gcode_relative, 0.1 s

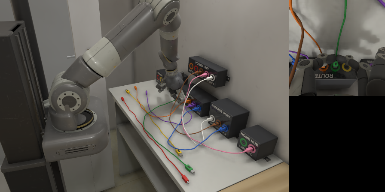R 570 317 42, 25 11 -96, -22 97 5, 0, tips 0 -14 158, 30 123 158, 0 8 160, -30 126 155. Camera 123 -699 648, 22 85 -47, 97 -25 0

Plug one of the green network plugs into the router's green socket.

G91 G1 X2.1 Y0.9 Z-0.1 A0.0 B0.0 C0.3 S0.0
